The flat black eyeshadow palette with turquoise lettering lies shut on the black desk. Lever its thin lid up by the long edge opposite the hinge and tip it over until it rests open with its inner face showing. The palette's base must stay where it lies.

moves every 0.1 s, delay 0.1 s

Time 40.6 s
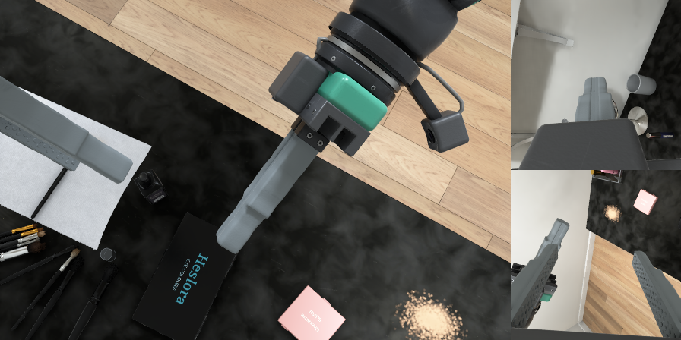C575 R469596279567567467440574529080e449572351 L491602266441538429487582555000e550573366

R500524500e500524500 L500524500e500524500
R500528500e500526500 L500528500e500526500
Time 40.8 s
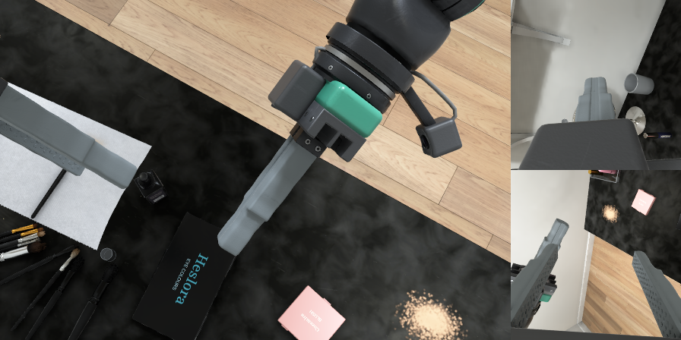C575 R469600279567567467440574529080e449576351 L491606266441538429487582555000e550576366

R500531500e500527501 L500532500e500526500
R500532500e500527501 L500532500e500526500
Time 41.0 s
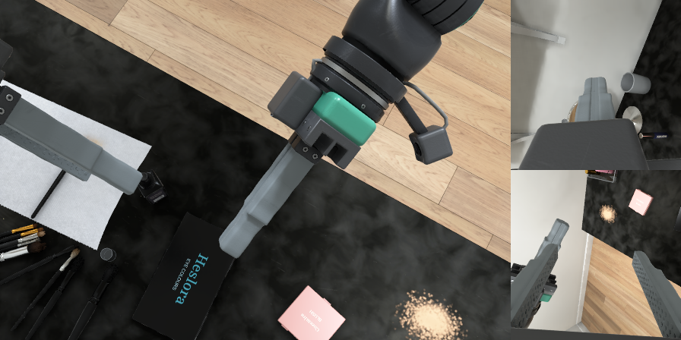C575 R469605279567567467440574529080e449580351 L491611266441538429487582555000e550581366

R500528500e500526500 L500529500e500526500
R500527500e500526500 L500527500e500526500
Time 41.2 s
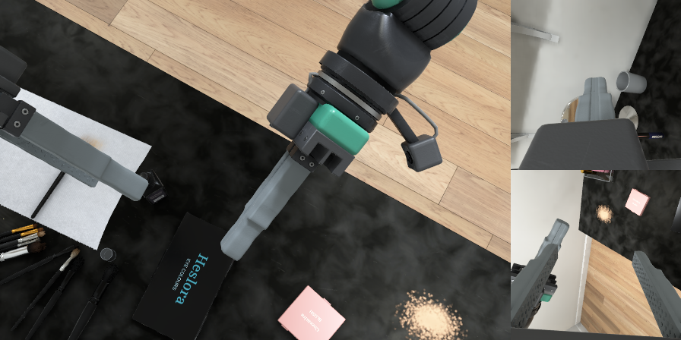C575 R469610279567567467440574529080e449585351 L491616266441538429487582555000e550585366

R500526500e500526500 L500526500e500526500
R500526500e500526500 L500526500e500526500
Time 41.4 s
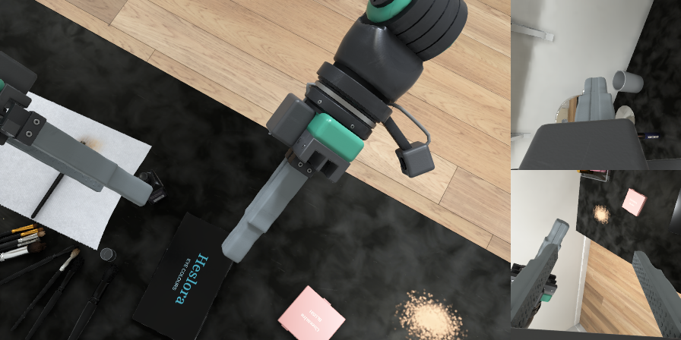C575 R469615279567567467440574529080e449590351 L491621266441538429487582555000e550590366

R500526500e500526500 L500526500e500526500
R500525500e500525499 L500525500e500526500
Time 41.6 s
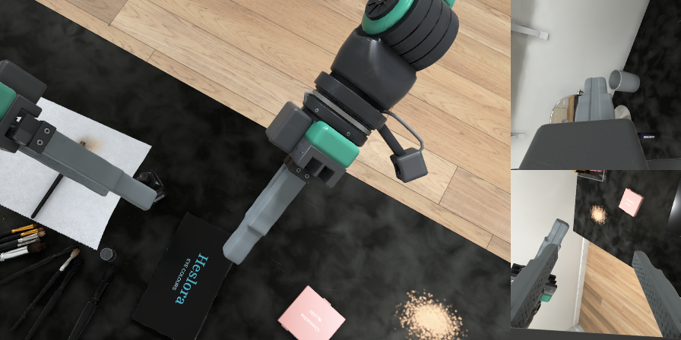C575 R469620279567567467440574529080e449594351 L491626266441538429487582555000e550594366

R500524500e500525499 L500524500e500526500
R500525500e500525499 L500525500e500526500
